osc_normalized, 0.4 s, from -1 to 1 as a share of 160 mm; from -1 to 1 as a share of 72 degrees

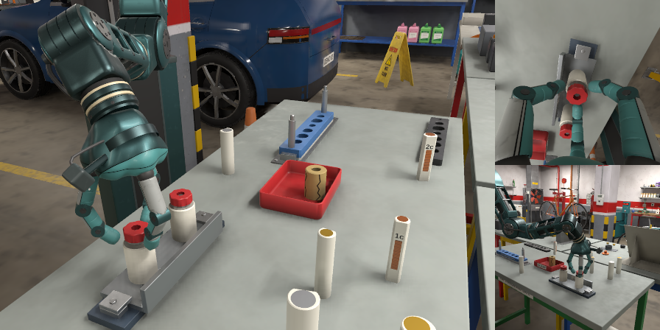R 457 -285 948, -1 0 -100, -99 -10 1, 43, tips 0 -31 152, 25 15 152, -25 15 152. Base. Camera 894 -466 1246, -69 59 -42, 66 75 -2

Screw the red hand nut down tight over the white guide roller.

[0.005, 0.001, 0.002, -0.004, 0.003, 0.652, 0.51, 0.000, 0.034, -0.001, -0.024, -0.013, 0.000, 0.030, -0.016, -0.002, 0.000, 0.000, 0.000]
